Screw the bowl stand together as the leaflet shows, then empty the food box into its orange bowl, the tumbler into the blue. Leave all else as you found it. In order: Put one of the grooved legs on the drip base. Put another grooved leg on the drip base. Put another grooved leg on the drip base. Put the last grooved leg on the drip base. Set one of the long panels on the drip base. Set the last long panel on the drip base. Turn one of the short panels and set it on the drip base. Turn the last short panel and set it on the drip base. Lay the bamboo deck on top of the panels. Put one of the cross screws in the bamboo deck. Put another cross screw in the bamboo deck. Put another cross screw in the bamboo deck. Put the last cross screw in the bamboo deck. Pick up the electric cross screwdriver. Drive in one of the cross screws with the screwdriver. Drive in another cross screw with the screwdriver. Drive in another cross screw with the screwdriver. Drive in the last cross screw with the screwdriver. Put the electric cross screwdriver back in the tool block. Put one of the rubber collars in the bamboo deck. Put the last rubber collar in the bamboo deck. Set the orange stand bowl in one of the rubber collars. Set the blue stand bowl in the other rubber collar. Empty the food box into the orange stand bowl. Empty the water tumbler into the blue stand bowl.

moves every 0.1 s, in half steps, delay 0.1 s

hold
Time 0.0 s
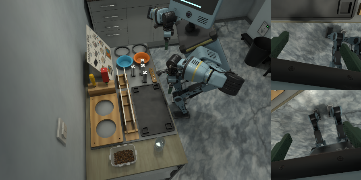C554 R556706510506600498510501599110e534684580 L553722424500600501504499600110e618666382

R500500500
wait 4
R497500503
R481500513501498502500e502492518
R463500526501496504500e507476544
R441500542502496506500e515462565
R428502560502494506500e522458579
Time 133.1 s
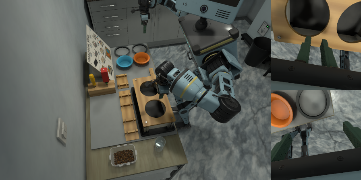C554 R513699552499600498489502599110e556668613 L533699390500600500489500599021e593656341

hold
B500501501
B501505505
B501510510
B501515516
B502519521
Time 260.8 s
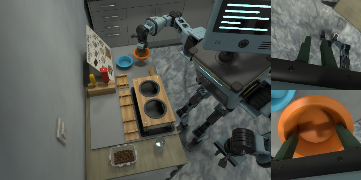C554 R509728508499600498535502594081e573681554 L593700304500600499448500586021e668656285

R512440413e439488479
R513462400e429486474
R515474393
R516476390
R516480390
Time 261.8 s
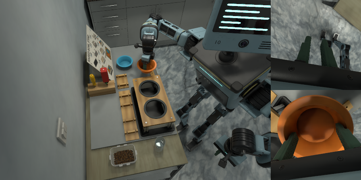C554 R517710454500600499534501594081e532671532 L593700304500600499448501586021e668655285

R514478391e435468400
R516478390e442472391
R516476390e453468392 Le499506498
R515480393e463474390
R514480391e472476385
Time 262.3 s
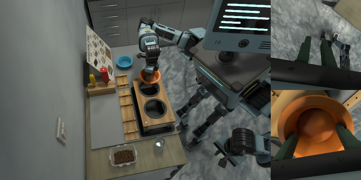C554 R522703421500600499534501594081e513661498 L593700304500600499448500586021e668656285

R515478388e481474386
R516478390e490476389
R516480390500498500500e498478388
R515486393e507480394
R514498395
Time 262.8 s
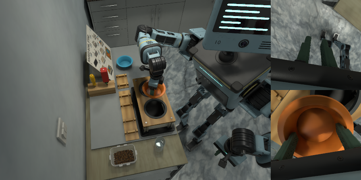C554 R526698394501600500534500594081e510656473 L593700304500600499448501586021e668656285

R512534419
R507566449
R500570477
R498552494
R498526501
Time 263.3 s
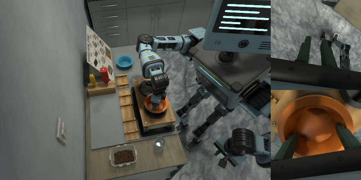C554 R528711378500600499534500594081e511661455 L593700304500600499448500586021e668656285

hold
hold
hold
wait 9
R503516501499500498500
R503532503499500496500
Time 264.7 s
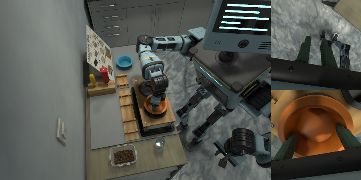C554 R527712379500600499533501594081e511662455 L593700304500600499448500586021e668656285

R501542502
R500542500
R500532500
R500522500
R500516500
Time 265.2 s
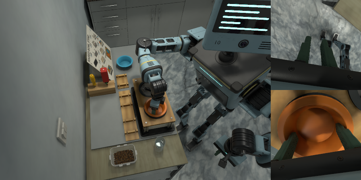C554 R528722379502600499533501594081e510667455 L593700304500600499448500586021e668656285

R500514500
R500510500
hold
hold
R500502500501500497500
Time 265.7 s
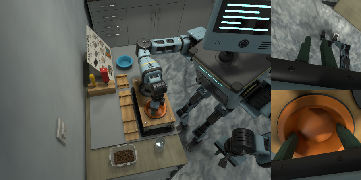C554 R528724379501600499534501594081e510669455 L593700304500600499448500586021e668656285

hold
hold
hold
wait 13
R500502500500500500490
R500502500500500500490
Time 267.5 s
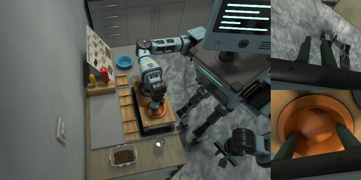C554 R528724379502600499534500594082e510669455 L593700304500600499448500586021e668656285

R500500500501500497490
R500502500499500498497
R500498500500500500500
R500480500e502482499
R501456502
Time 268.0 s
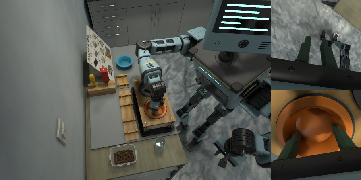C554 R528724379502600499534500594068e510668455 L593700304500600499448500586021e668656285

R493434515
R483426536498500501500
R470450564
R461486588501500502488
R455504601
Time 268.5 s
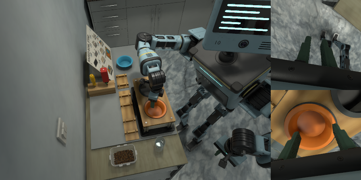C554 R524710386502600498534501594068e510662464 L593700303500600499448500586021e668656285

R455510601e501506606
R455512601
R456510603
R456512603
R455512601
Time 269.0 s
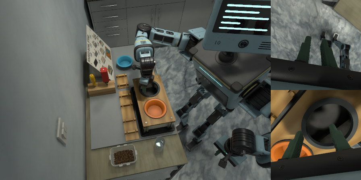C554 R511712417501600498534502594056e512666498 L593700304500600500448500586021e668656285

R456510598
R456510598e538510588
R455510601
R454510603
R455512601
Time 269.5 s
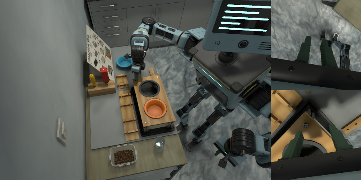C554 R500715441501600498534502594056e520669516 L593700304500600500448500586021e668656285

R455512601
R455510601
R457510600
R455512601
R455510599
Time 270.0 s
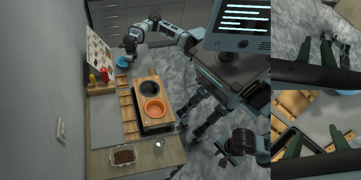C554 R487718471501600498534502594056e535674534 L593700304500600499448500586021e668656285

R455510599
R456512598501502502500
R460526591
R465540576
R477546549
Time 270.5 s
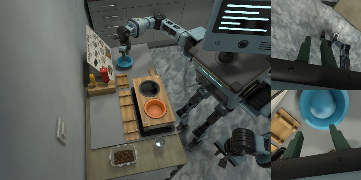C554 R476722495500600498534502594056e540676539 L593700304500600499448500586021e668656285

R490544520
R499528503
hold
hold
R500500500
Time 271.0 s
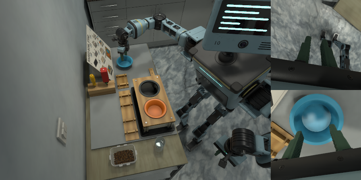C554 R473731501499600498535502594056e542677540 L593700304500600499448500586021e668656285

R500502500
R500516500
R503534501
R503546501500498500500
R500550500
R499546498500498500500
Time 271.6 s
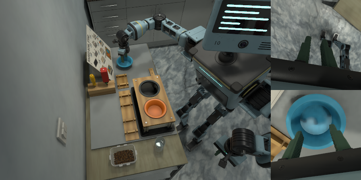C554 R473738501499600498534502594056e541677540 L593700304500600499448500586021e668656285

R500540500500498500540
R500524500500500500540
R500508500500504500540
R500500500500504500538
hold
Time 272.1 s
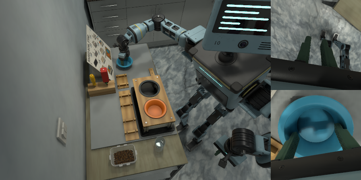C554 R473745501500600498534502594078e541678539 L593700304500600499448500586021e668656285

hold
hold
hold
R500496500
R500480500
R501456497
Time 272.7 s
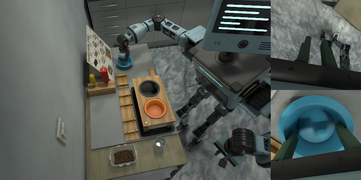C554 R473745501500600498535502594081e541678539 L593700304500600499448500586021e668656285

R507432489
R515416476
R526420453
R537434432
R544450416
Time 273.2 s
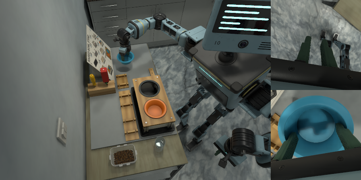C554 R479725492499600498535502594082e541676539 L593700304500600499448500586021e668656285

R549460410e477488483
R551464410500498500500e473484478
R550464408e469484473 Le501494502
R551468410e463488467
R550464408e458486460
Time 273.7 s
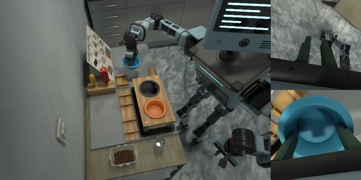C554 R492715467499600499534502594082e533673533 L593700304500600499448501586021e668655285

R551464410e455482452
R549466410e453478447
R549466410e457474439
R548464409e459470432
R550464408e459468426
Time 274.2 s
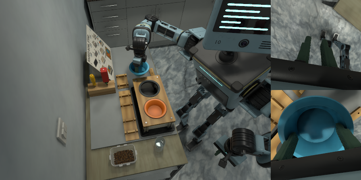C554 R504706445500600499534501594082e524668522 L593699304500600499448501586021e668655285

R550466408e462466418
R550470408
R549482412
R538516429500498500500
R524558453
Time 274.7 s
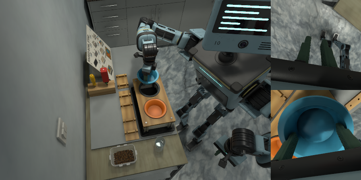C554 R518699421500600499534501594082e514660500 L593700304500600499448500586021e668656285

R512568479
R504554494
R500528500
hold
hold
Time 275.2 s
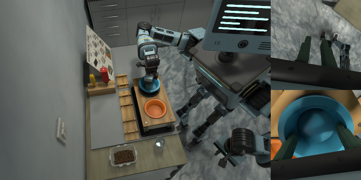C554 R520712417500600499533500594082e511665494 L593700304500600499448500586021e668656285

hold
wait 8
R500516500499500496500
R500532500498500494500
R500542500e499516504
R500542500e499512504
